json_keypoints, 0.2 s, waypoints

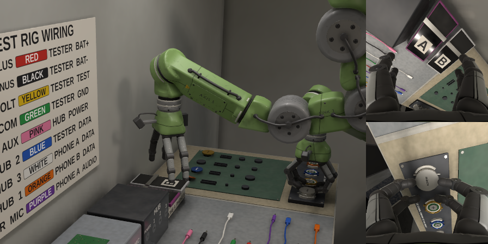R 201 19 826, 0 0 -100, 98 20 0, 38, tips 18 -27 131, 18 28 131, -18 22 129, -18 -22 129. L 434 358 932, 1 0 -100, 88 -48 1, 126, tips 18 74 147, 18 -74 147, -18 -74 147, -18 74 147. Base. Camera -363 1279 1412, 61 -74 -29, -77 -64 2
{"right": {"points": [200.6, 18.6, 945.8, 172.2, 13.3, 825.7, 229.4, 25.0, 825.9], "thumb": [18.4, -26.9, 131.0], "index": [18.4, 27.5, 131.1], "middle": [-18.4, 21.6, 129.0], "ring": [-18.4, -21.7, 128.9]}, "left": {"points": [432.9, 358.2, 1052.2, 497.8, 322.6, 932.8, 369.6, 392.7, 931.6], "thumb": [18.4, 74.0, 146.6], "index": [18.4, -74.1, 146.5], "middle": [-18.4, -74.1, 146.5], "ring": [-18.4, 74.1, 146.5]}, "base": [0.0, 0.0, 0.000]}

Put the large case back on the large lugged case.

{"right": {"points": [201.0, 18.3, 945.1, 171.7, 12.4, 825.1, 230.5, 24.8, 825.2], "thumb": [18.5, -28.0, 131.1], "index": [18.4, 28.9, 131.1], "middle": [-18.4, 22.6, 129.0], "ring": [-18.4, -23.2, 128.9]}, "left": {"points": [432.7, 357.9, 1052.3, 497.8, 322.4, 932.9, 369.6, 392.5, 931.6]}}
